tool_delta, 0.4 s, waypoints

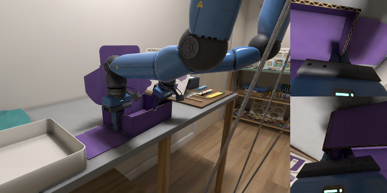R 56 287 788, -24 90 35, -65 12 -75, 28. L -99 296 611, 0 100 0, -70 0 -71, 7. Base. Camera 311, 0 28 96, 100 0 0

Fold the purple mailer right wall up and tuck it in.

R495502497489498507472 L501500507501500500494 B500500500
